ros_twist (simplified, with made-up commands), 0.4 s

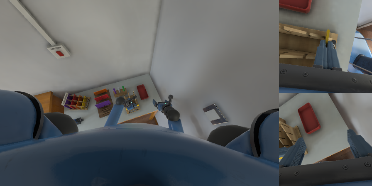R 377 -143 203, 66 19 -73, 10 -98 -16, 94. L 368 67 73, 18 -42 -89, -91 -41 0, 4. Base. Camera 92 5 924, 44 3 -90, 7 -100 0

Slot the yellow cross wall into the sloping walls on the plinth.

right_twist: {linear: {x: 0.000, y: 0.000, z: 0.000}, angular: {x: 0.00, y: 0.00, z: 0.00}}
right_gripper: {position: 0.094}
left_twist: {linear: {x: -0.001, y: -0.003, z: -0.014}, angular: {x: 0.00, y: 0.00, z: 0.00}}
left_gripper: {position: 0.000}
cmd_vel: {linear: {x: 0.000, y: 0.000}, angular: {z: 0.000}}
